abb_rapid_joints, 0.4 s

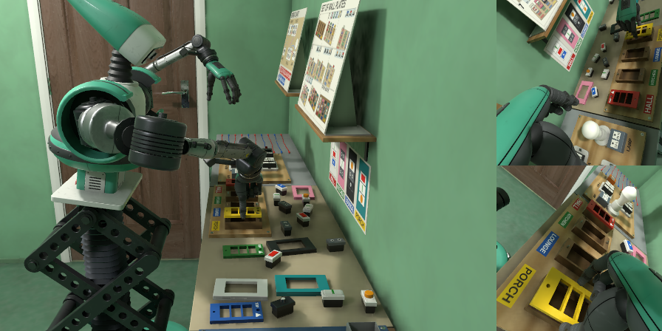R joints 106 59 -112 120 112 -44 -44, 392 -88 63, -1 2 -100, 0 100 2, 37, tips 15 10 125, 15 80 125, 6 44 68, -10 41 61, -21 40 55. L joints 100 113 -60 124 125 -82 -27, 320 369 302, 2 0 -100, -71 70 -1, 96, tips 15 12 123, 21 -106 124, 4 -106 125, -13 -107 122, -28 -104 102. Torso joints 219. Base. Camera 369 -1270 546, 3 96 -29, 100 -3 0
T_ROB_R: MoveAbsJ [106.2,58.8,-111.9,119.7,111.9,-43.6,-43.6], vmax, fine, tool0;
T_ROB_R: g_MoveTo 36.6;
T_ROB_R: Set_thumb [15.1,10.2,124.7];
T_ROB_R: Set_index [15.1,79.7,125.2];
T_ROB_R: Set_middle [6.3,43.8,68.4];
T_ROB_R: Set_ring [-9.7,41.2,60.9];
T_ROB_R: Set_little [-21.3,40.1,55.2];
T_ROB_L: MoveAbsJ [100.3,113.2,-60.4,124.1,125.2,-81.7,-27.5], vmax, fine, tool0;
T_ROB_L: g_MoveTo 96.0;
T_ROB_L: Set_thumb [15.0,12.0,123.1];
T_ROB_L: Set_index [21.1,-105.7,124.2];
T_ROB_L: Set_middle [4.0,-106.2,125.3];
T_ROB_L: Set_ring [-12.5,-106.9,121.5];
T_ROB_L: Set_little [-28.1,-104.4,102.2];
Set_torso [218.6];
Set_base [0.0,0.0,0.0];

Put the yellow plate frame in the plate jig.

T_ROB_R: MoveAbsJ [105.0,58.1,-112.2,118.8,111.1,-42.8,-44.2], vmax, fine, tool0;
T_ROB_R: g_MoveTo 21.8;
T_ROB_R: Set_thumb [15.1,14.5,124.2];
T_ROB_R: Set_index [15.4,75.8,124.9];
T_ROB_R: Set_middle [6.3,43.8,68.8];
T_ROB_R: Set_ring [-9.8,40.9,61.4];
T_ROB_R: Set_little [-21.0,40.1,55.2];
Set_base [0.1,0.0,0.0];
